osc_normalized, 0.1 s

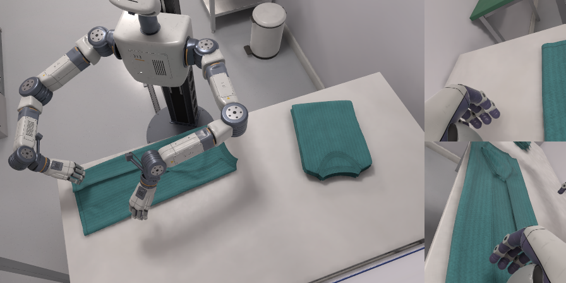R 591 -239 76, 0 1 -100, -17 99 1, 42, tips 15 19 124, 21 75 125, 4 75 125, -13 76 122, -28 78 110. L 678 96 132, 0 0 -100, -93 38 0, 54, tips 15 -12 124, 21 -82 125, 4 -82 125, -13 -83 121, -27 -84 109. Base. Camera 983 459 1333, -45 -12 -89, -18 98 -4

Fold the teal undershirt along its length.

[0.023, 0.065, 0.000, 0.000, 0.001, 0.032, 0.13, 0.000, 0.000, 0.000, 0.000, 0.000, 0.000, 0.000, 0.000, 0.000, 0.000, 0.000, 0.000, 0.000, 0.000, 0.000, 0.000, 0.000, 0.000, 0.000, 0.000, 0.000, -0.13, 0.000, 0.000, 0.000, 0.000, 0.000, 0.000, 0.000, 0.000, 0.000, 0.000, 0.000, 0.000, 0.000, 0.000, 0.000, 0.000, 0.000, -0.029]
